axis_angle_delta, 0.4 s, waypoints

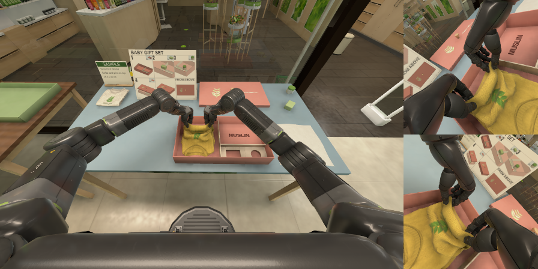R 540 -39 84, -15 6 -99, 84 53 -10, 2, tips 16 40 125, 22 57 127, 4 57 125, -12 49 121, -27 51 109. L 539 69 80, -16 -5 -99, -84 53 10, 3, tips 13 -40 124, 16 -59 126, 3 -58 125, -12 -51 122, -27 -52 109. Base. Head 0 52. Camera 75 0 615, 60 0 -80, 0 -100 0

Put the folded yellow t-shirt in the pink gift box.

right position: 1.9 -0.1 -2.4; rotation: -0.01 1.00 -0.01 2.8; gripper: 0.0; thumb: 0.3 3.3 -1.6; index: -0.3 -2.3 -0.9; middle: 0.1 -0.8 -0.3; ring: 0.0 0.0 0.0; little: 0.0 -0.1 0.0
left position: 1.8 0.0 -2.3; rotation: 0.00 1.00 0.05 2.8; gripper: 0.0; thumb: 0.6 -3.2 -1.6; index: 0.3 2.1 -0.9; middle: 0.1 1.0 -0.5; ring: -0.1 0.1 -0.1; little: 0.0 0.0 0.0
base: 0.0 0.0 0.0
